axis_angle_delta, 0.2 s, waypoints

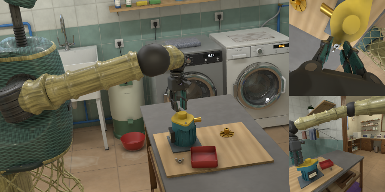R 661 215 178, 0 0 -100, -92 -39 0, 32. Camera 630 -1586 934, -7 93 -36, 100 4 -9

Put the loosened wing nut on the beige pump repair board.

position: 0.0 0.0 0.1; rotation: 0.00 0.00 1.00 3.5; gripper: 0.0
